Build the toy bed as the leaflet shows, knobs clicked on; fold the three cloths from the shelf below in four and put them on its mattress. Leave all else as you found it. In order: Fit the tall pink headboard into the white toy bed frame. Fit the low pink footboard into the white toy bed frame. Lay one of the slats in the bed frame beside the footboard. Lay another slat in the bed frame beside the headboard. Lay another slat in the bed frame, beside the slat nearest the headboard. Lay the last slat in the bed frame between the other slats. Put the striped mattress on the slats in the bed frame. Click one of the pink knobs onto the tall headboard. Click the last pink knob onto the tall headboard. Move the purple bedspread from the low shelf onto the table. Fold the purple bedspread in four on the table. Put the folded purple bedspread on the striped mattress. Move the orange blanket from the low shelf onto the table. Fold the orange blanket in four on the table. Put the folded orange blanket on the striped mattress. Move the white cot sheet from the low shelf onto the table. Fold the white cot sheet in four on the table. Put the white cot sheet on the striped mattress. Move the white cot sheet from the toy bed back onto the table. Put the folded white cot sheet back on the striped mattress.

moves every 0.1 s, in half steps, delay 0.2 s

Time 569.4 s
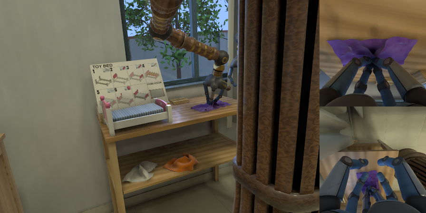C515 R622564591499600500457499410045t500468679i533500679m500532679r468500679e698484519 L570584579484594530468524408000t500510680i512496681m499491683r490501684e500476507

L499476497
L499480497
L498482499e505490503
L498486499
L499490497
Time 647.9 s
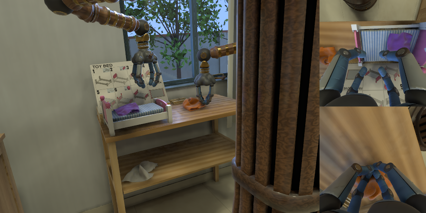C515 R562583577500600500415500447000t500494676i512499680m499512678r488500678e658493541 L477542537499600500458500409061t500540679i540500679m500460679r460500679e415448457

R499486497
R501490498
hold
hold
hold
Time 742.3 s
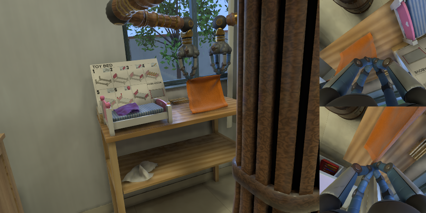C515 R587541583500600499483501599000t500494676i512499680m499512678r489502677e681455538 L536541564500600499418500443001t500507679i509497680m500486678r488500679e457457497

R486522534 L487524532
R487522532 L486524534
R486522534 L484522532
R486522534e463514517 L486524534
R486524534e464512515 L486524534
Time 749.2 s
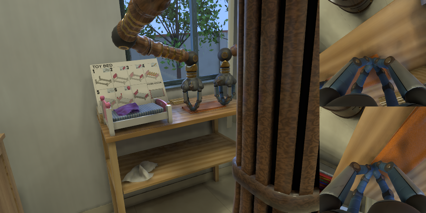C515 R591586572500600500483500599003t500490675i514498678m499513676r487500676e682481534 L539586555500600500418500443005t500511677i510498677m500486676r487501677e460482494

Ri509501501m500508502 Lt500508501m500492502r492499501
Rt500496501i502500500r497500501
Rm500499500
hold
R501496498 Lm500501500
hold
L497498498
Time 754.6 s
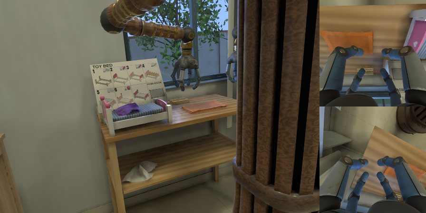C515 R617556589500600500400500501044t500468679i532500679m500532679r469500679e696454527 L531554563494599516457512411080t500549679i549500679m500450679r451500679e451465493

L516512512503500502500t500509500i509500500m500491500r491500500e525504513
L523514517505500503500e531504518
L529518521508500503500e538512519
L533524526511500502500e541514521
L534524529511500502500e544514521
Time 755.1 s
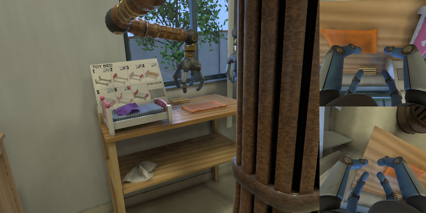C515 R617557589500600500400500501044t500468679i532500679m500532679r469500679e696454527 L536557567493598519457514411097t500558679i558500679m500442679r442500679e456466495

L534524529510500504500
L534522529510500504500
R499498497 L535526527511500502500
L534528524511500502500
L532530520510500504500
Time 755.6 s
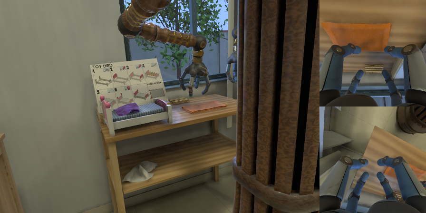C515 R617556589500600500400500501044t500468679i532500679m500532679r469500679e696454527 L545564576490596527456520412098t500559679i559500679m500441679r441500679e467470500

L530536517506500502500e545518512
L526540512
L521536508
L517530504
L512522500
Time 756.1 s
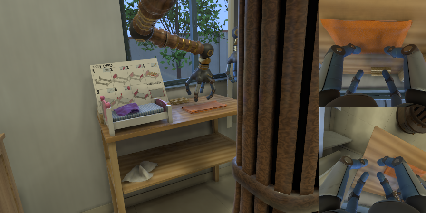C515 R617556590500600500400500501044t500468679i532500679m500532679r469500679e696454527 L554574582488594531456523413098t500559679i559500679m500441679r441500679e479476503

L507516500
hold
hold
L499498497
hold
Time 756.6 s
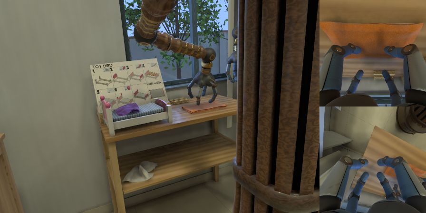C515 R617556590500600500400500501044t500468679i532500679m500532679r469500679e696454527 L556579583488594532456524413098t500559679i559500679m500441679r441500679e483480504

L499500497
L499506497
L499514497
L499516497
L499514497
L498508499
hold
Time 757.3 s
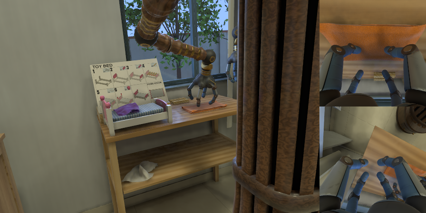C515 R617556590500600500400500501044t500468679i532500679m500532679r469500679e696454527 L556582583488594532456524413098t500559679i559500679m500441679r441500679e484482503

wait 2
L499500497
L498502499
L498502499t500500499i500501499
hold
L498502499
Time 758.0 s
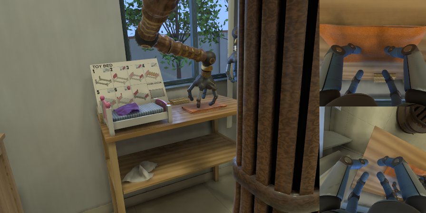C515 R617556589500600500400500501044t500468679i532500679m500532679r469500679e696454527 L556584583488594532456524413098t500559679i558500679m500441679r441500679e484483503

Li501501500
hold
L498502499
hold
hold
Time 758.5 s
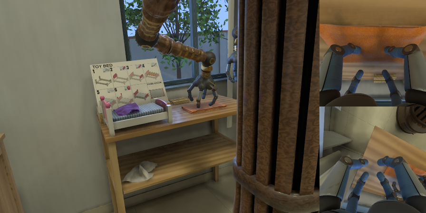C515 R617556589500600500400500501044t500468679i532500679m500532679r469500679e696454527 L556584584488594532456524413098t500559678i559500678m500441679r441500679e484483503

Lt500498501i499500501m500503500r503500500
L498504496t500496501i496500501m500505500r505500500
L499504494m500505500r506500500
L499506494t500495500i495500500m500505500r506500500
L500506493t500494500i495500500m500505500r505500500
L500506493t500494500i495501500m500505500r505500500
L502506494t500495500i495501500m500505500r505500500
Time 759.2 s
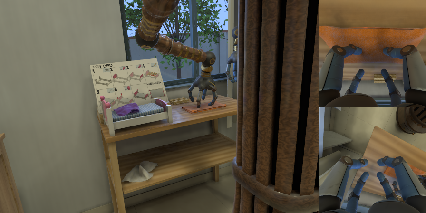C515 R617556589500600500400500501044t500468679i532500679m500532679r469500679e696454528 L556585583489594532456524413090t500555679i555499679m500446679r447500679e484484503

L502506494t500495500i496501500m500505500r505500500
L500506493t500495500i496501500m500505500r506500500
Lt500496500i496502500m500505500r505500500
L499506494t500496501i496502501m500505500r506500500
L500506493t500496501i497502501m500505500r506500500
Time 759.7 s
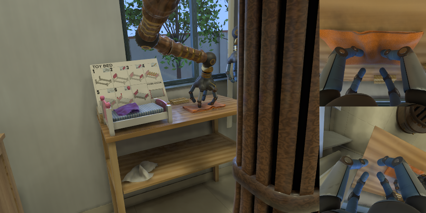C515 R617556589500600500400500501044t500468679i532500679m500532679r469500679e696454528 L557585582488594532456524413071t500544679i547498678m500454679r455500679e484484503

L500506493t500496500i496502501m500505500r506500500
L500508493t500495500i496502501m500505500r506500500
L501506491t500495500i496502500m500505500r506500500
L500506493i496502501m500505500r506500500
L502508494t500496501i496502501m500506500r506500500
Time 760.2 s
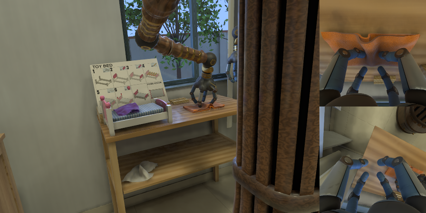C515 R617556589500600500400500501044t500468679i532500679m500532679r469500679e696454528 L557586581488594532456524413057t500537679i541498678m500461679r463500679e484485503

L502506494t500496501i496502501m500506500r506500500
L500506493t500496501i496502501m500506500r506500500
L500508493t500495500i495502500m500506499r506500499
L500508493t500495500i495502500m500506499r506500499
L500506493t500496501i496502501m500505500r506500500
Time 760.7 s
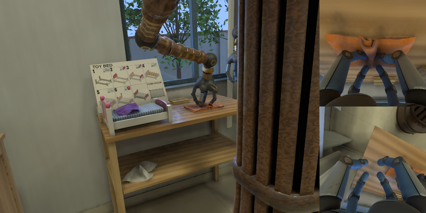C515 R617556589500600500400500501044t500468679i532500679m500532679r469500679e696454528 L557586580489594532456524413040t500529679i533498679m500469679r472500679e484485503

L500506493t500496501i497502501m500504500
L500506493t500496500i496503500m500505500r505500500
L500506493t500495500i495503500m500505500r506500500
L502506494t500496500m500505500r506500499
L502506494t500496500i496503500m500506499r506500499
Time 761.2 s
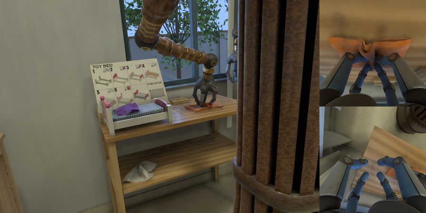C515 R617556589500600500400500501044t500468679i532500679m500532679r469500679e696454528 L558587579488594532456524413023t500519679i525497678m500477679r481500679e483485502

L501508491t500495500i495503500m500506499r506500499
L501508491t500499500i495504500m500507499r506500500
L501508491t500501500i500504500m500507499r506500499
L501508491m500508499r508500499
L502508489m499504498r510499500
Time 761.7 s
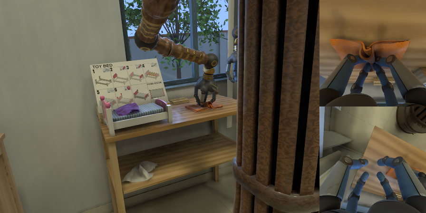C515 R617556589500600500400500501044t500468679i532500679m500532679r469500679e696454528 L558587578488594532456524413014t500515679i521495679m500481680r486500680e483486502

L502508489t500499500i498505500m499506497r509499499
Lt500491496i487505494m498517490r515499489
Lt500484491i477505487m498528483r525499479
Lt500480488i472505482m497534477r531498474
Lm497532479r530497477
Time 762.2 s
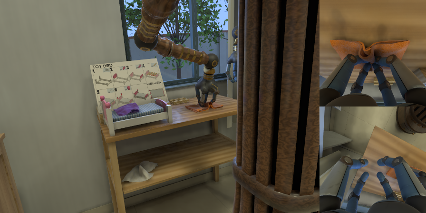C515 R617556589500600500400500501044t500468679i532500679m500532679r469500679e696454528 L558587577488594532456524413011t500514678i519495678m503483681r491502682e483486502

hold
Li477506485
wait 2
L500502496
L500498496
L500494496t500482488
L500490496
